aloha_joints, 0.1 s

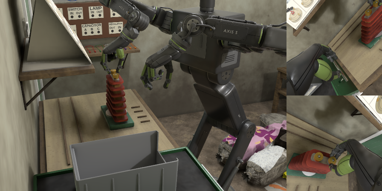R joints 118 23 -106 113 80 -96 121, 456 -88 220, 1 -1 -100, 82 -57 1, 17, tips 14 31 124, 25 63 125, 6 63 124, -10 42 56, -22 42 51. L joints 113 63 -98 111 95 -62 15, 475 217 254, 0 0 -100, -82 58 0, 35, tips 15 -22 125, 24 -72 125, 6 -72 125, -10 -40 66, -21 -39 60. Torso joints 465. Base. Camera 1092 956 630, -55 -73 -40, -80 61 -1
[1.978, 1.094, -1.715, 1.937, 1.666, -1.084, 0.264, 0.36, 0.015, -0.022, 0.125, 0.024, -0.072, 0.125, 0.006, -0.072, 0.125, -0.010, -0.040, 0.066, -0.021, -0.039, 0.060, 2.053, 0.394, -1.859, 1.969, 1.388, -1.667, 2.116, 0.18, 0.014, 0.031, 0.124, 0.025, 0.063, 0.125, 0.006, 0.063, 0.124, -0.010, 0.042, 0.056, -0.022, 0.042, 0.051, 0.465, 0.000, 0.000, 0.000]

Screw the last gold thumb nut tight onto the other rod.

[1.980, 1.093, -1.714, 1.936, 1.668, -1.085, 0.264, 0.36, 0.015, -0.022, 0.125, 0.024, -0.071, 0.125, 0.006, -0.072, 0.125, -0.010, -0.041, 0.065, -0.022, -0.040, 0.059, 2.110, 0.234, -1.960, 1.771, 1.638, -1.762, 2.445, 0.02, 0.017, 0.049, 0.117, 0.022, 0.053, 0.121, 0.006, 0.056, 0.121, -0.011, 0.042, 0.056, -0.022, 0.042, 0.051, 0.464, 0.000, 0.000, 0.000]
